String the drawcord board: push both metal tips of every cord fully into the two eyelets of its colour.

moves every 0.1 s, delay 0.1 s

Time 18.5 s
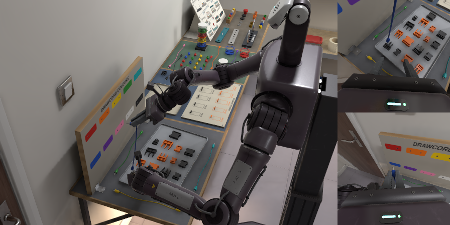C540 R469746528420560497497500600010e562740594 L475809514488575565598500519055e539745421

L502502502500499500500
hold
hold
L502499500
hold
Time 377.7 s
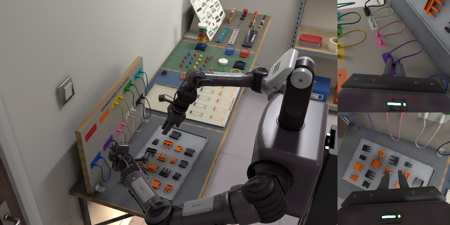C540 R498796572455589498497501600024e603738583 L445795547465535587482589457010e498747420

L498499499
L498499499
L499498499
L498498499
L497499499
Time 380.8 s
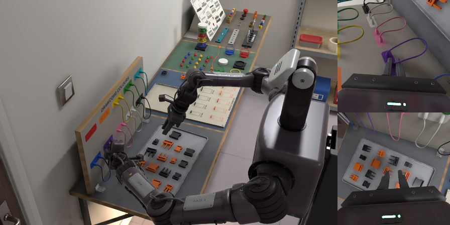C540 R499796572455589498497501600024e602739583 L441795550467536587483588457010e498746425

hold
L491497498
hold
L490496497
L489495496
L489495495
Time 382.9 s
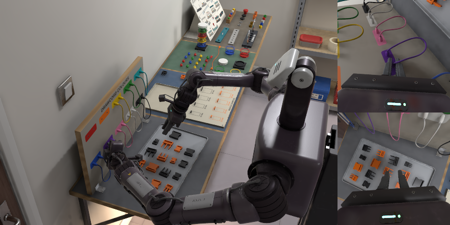C540 R499796572455589498497501600024e603738583 L440795549467536587482588457010e498745425

L500499498500500500500
hold
hold
hold
L501499499500500500500
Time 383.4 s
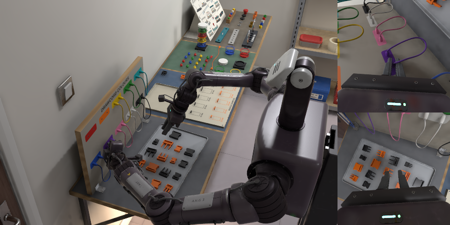C540 R498796572455589498497501600024e603738583 L440795549468536587482588457010e498745425

hold
hold
hold
L501499499500500500510
L502499499500500500509
hold
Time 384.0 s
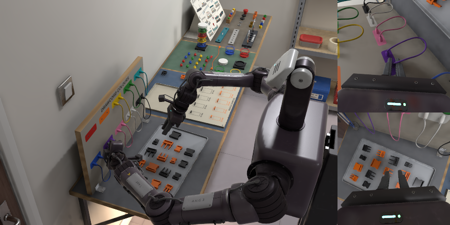C540 R498796572455589498497501600024e603738583 L440795549468536587482588457010e498745425

hold
L501498498
L499498497501499501500
L497497496501498501500
L497498496500498501500
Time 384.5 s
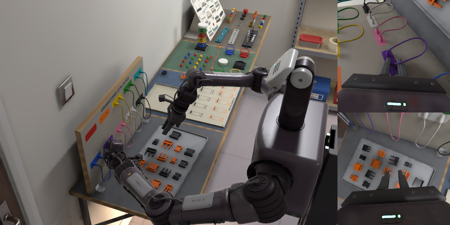C540 R499796572455589498497501600024e603738583 L440794549467536587482589457019e498745424

hold
hold
hold
L498497497
hold
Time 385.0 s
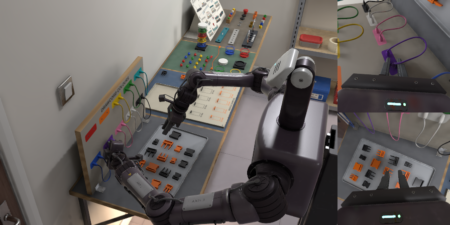C540 R499796572455589498497501600024e603738583 L440794549466536587482588457019e498745424

L499498497
hold
L499498497
L500498497501497501500
L502497495505490503500
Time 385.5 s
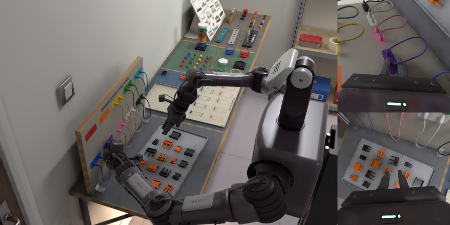C540 R498796572455589498497501600024e603738583 L440794549465536587482588457019e498746424

L504497493508484504500
L506497492509481505500
L506497492509480505500
L507498492509481505500
L506498493509481505500
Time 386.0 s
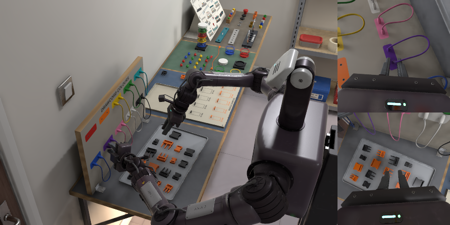C540 R498796572455589498497501600024e603738583 L442793545437520575488593465019e505757423

L503498494509480505500
L502497497509482505481
L502498498505490503500
hold
L499498497501499501500
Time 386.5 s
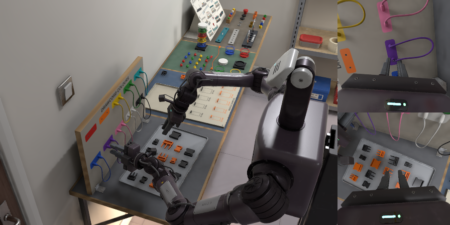C540 R499796572455589498497501600024e603738583 L443793544418507557490596474019e513762433

hold
hold
hold
hold
hold
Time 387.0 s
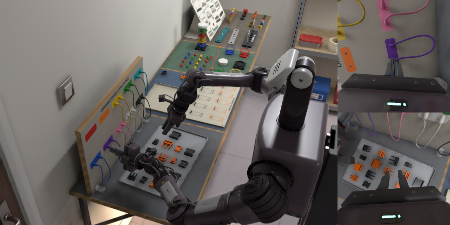C540 R498796572455589498497501600024e603738583 L443793544418506557490596475002e514763434

hold
hold
hold
hold
hold
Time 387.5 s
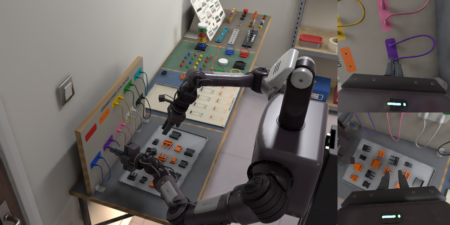C540 R498796572455589498497501600024e603738583 L443793544418506557490596475002e514763434

hold
L501500501500501500500
L501500503499502499500
L499500504
L497500504
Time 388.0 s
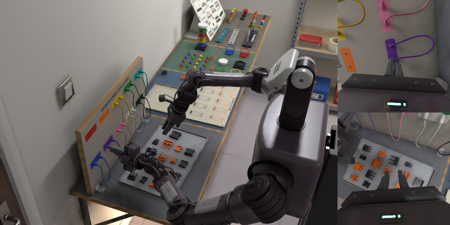C540 R499796572455589498497500600024e603738583 L443793544418507557490596474002e513762434

L495499504
L494499504
L493499505
L492499505
L490498506
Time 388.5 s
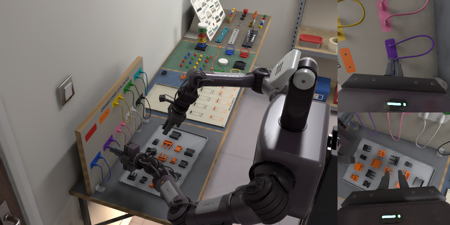C540 R499796571455589498497500600024e602739583 L443793544418507558490596475002e514762434

L489498506
L488498507
L486498507
L498502501500500500500
hold
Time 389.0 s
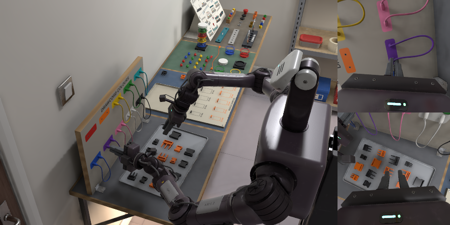C540 R499795571455589498497500600024e602739583 L443793544419507558490596475002e514762434

L499502502
hold
hold
hold
L500502501
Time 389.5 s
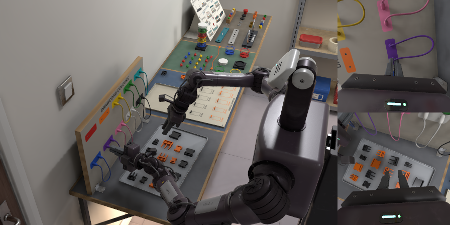C540 R499796572455589498497500600024e602739583 L443793544418506557490596475002e514762434

L501502501
L502502500
hold
hold
hold
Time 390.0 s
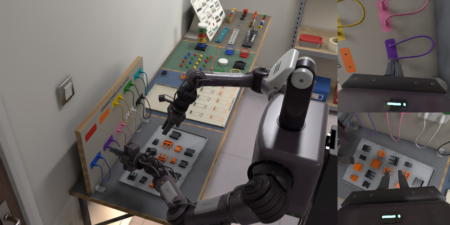C540 R498796572455589498497501600024e603738583 L443793544418506557490596475002e514763433

hold
hold
L501501501
L498500501
L495499502
L493499503
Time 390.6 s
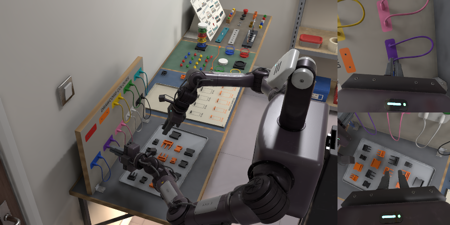C540 R499796572455589498497500600024e603738583 L443793544419507558490596474002e514762434

L490499504
L488499505
L485499505
L483499505
L482499505
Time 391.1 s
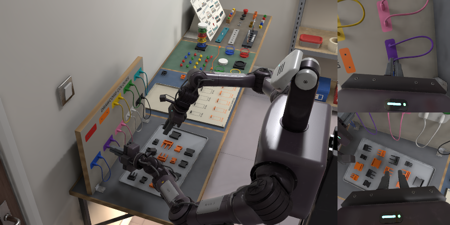C540 R499795571455589498497500600024e602739583 L443793544419507558490596475002e514762435

L481498505
L481498506
L481497507
L481497508
L481497509
L481498509
L481499510
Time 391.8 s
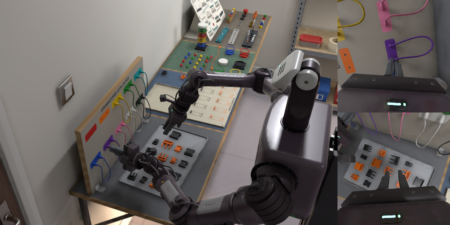C540 R499795571455589499497500600024e602739583 L443793544419508558491596474002e514762435

hold
L482500509
L481501508
hold
L481502507
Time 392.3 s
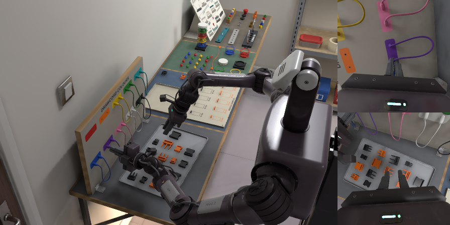C540 R499795571455589499497500600024e602739583 L443793544419507558490596475002e514762435

L481501506
hold
L481500507
hold
L482499508
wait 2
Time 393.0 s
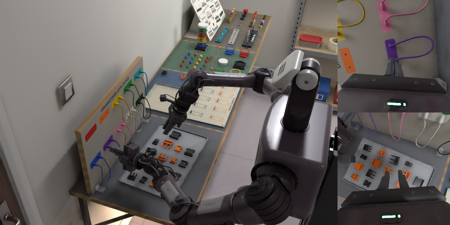C540 R499795571455589498497500600024e602739583 L443793544419507558490596475002e514762435

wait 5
L481499506
hold
L480498505
hold
L479498504
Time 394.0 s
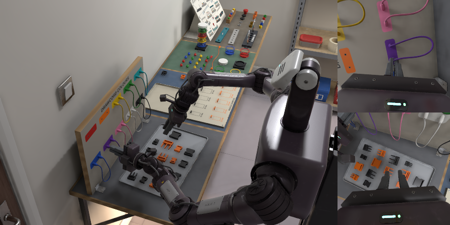C540 R500795571455589498497500600024e602739583 L443793544419508559491596475002e514762434

hold
hold
L478498505
hold
hold
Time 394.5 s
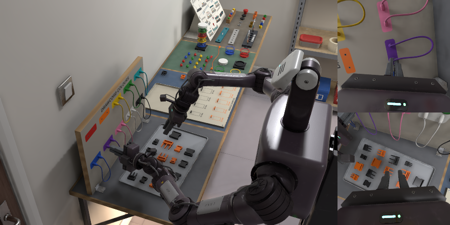C540 R500795571455589498497500600024e602739583 L443793544420508559490596474002e514762434

hold
L478498504
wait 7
L477498503
L477497502
L476497501
L495503500500499500500
hold
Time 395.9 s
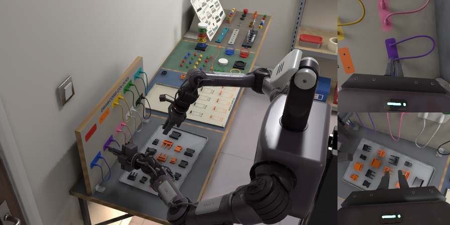C540 R499796572455589498497500600024e602739583 L441792544420507559490596475002e513762433

L496502500
hold
hold
hold
hold
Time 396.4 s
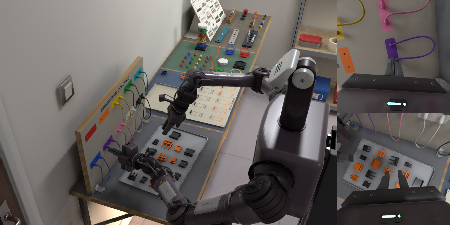C540 R499796572455589498497501600024e602739583 L441793544419507559490596475002e513762433

hold
L496502500
hold
hold
L500500499500500500500
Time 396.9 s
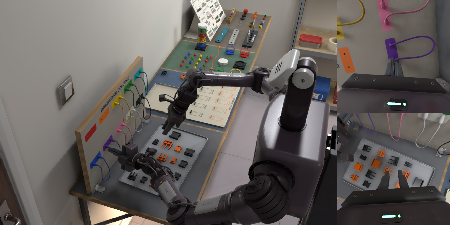C540 R499796572455589498497501600024e602739583 L441793544419507559490596475002e513762433

hold
hold
hold
L501499499500500500500
hold
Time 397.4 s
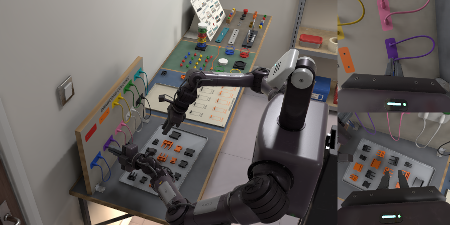C540 R499796572455589498497501600024e603738583 L441793544419507559490596475002e513762433

hold
hold
hold
hold
hold
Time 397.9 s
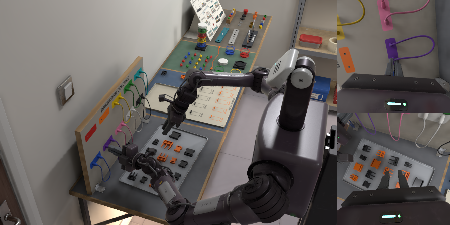C540 R498796572455589498497501600024e603738583 L441793544419507559490596475002e513762433

hold
hold
L501499498500500500521
hold
L501499499
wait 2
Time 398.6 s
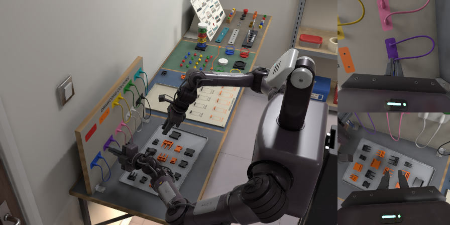C540 R498796572455589498497501600024e603738583 L442793544419507559490596475014e513762433

hold
R502497495
R504494489
R507490479500499500500 L502499497
R511485466 L504500495
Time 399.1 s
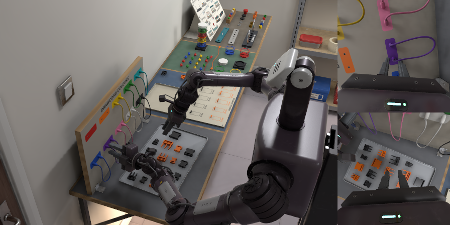C540 R499795569455589498497501600024e603738583 L441793544419507559490596475023e513762432

R514480457501499499500e493491503 L510501491500500499500
R515478453501498499500e488484504 L518499485500500497500
R514478453e485482504 L522498479503499494500
R514479454500498499500e481481503 L520498474506497490500
R513482461e481481502 L516497472509495486500
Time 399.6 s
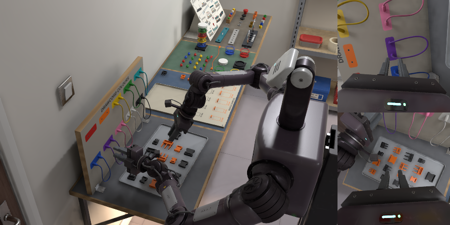C540 R506784545456590498494500600024e597730585 L449793537419511558497597478023e512766421

R510487472e485485501 L513497471511494483500
R506493483e490491500 L512498470512493481500
L511498469513492481500
R501498498500499500500 L511497469513491481500
L511498469513491481500
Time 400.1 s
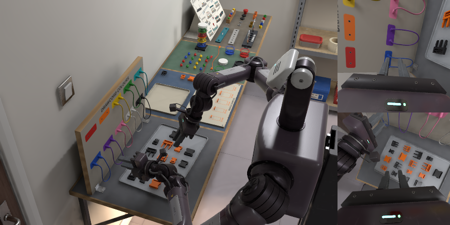C540 R509779535456590497493500600024e593725585 L456792520419528552533595500023e516770405

L511497469513490482500
L512498469512489482500
L512498469512488482500
L511498469513487483500
L512497469513487483500
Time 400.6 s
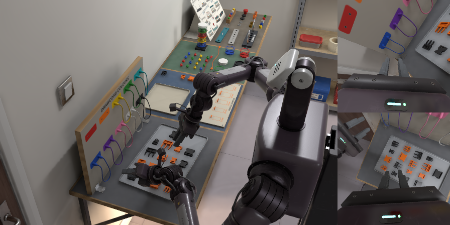C540 R509779535456590497493500600024e593725585 L462791503422545544560574530023e525775393

L512497469512486484500
L512498469511485484500
L512498469511485484500
L512497469512485484500
L512497469512484485500
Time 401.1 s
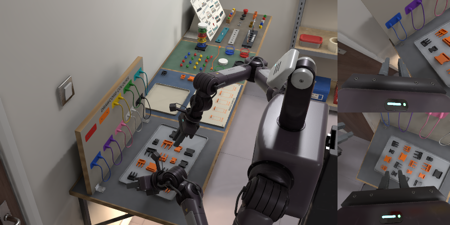C540 R509779535456590497493500600024e593725585 L468790486429561535566543562023e538780387

L512498469511482485500
L512497470510482485500
R500500499 L512497470510482486500
L512498471509482487500
L510498475507485489500
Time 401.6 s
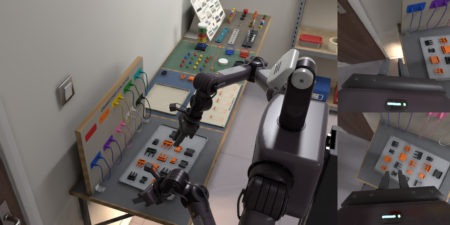C540 R509779535456590497493500600024e593725585 L474788470438574526549510587023e543780383

L507498482505489492500
L505499489503493495500
hold
hold
hold
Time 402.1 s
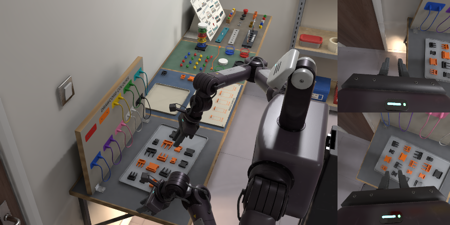C540 R509779535456590497493500600024e593725585 L476788463442579523536499593023e542779381

L501499499
hold
hold
B500498500
B500494500
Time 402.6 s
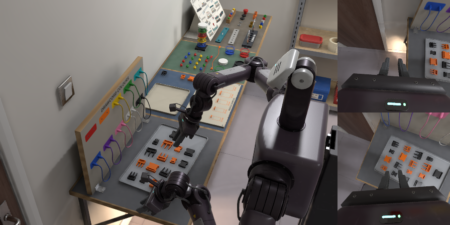C540 R509779535456590497493500600024e593725585 L476788463442579523536500593023e542779381

B500490500
B500485500
B500481500
B499477500
B499473499
